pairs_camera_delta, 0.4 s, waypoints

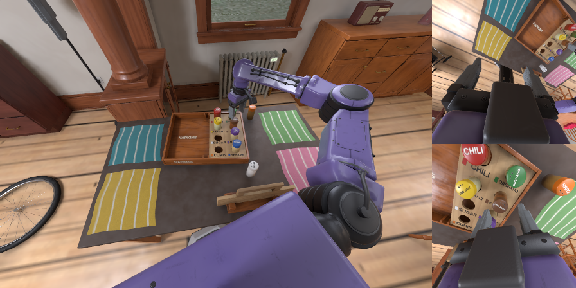R 102 -156 717, 0 57 82, 76 -53 37, 60. L -341 -193 255, 0 57 82, 91 -35 24, 94. Base. Head -25 55. Camera 640, 0 -57 -82

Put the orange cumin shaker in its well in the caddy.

R: position x=+58 y=-48 z=+31 | L: position x=+0 y=+0 z=+0 | base forward=+0 left=+0 turn_left=+0.0 | head pan=+0.0 tilt=-0.1
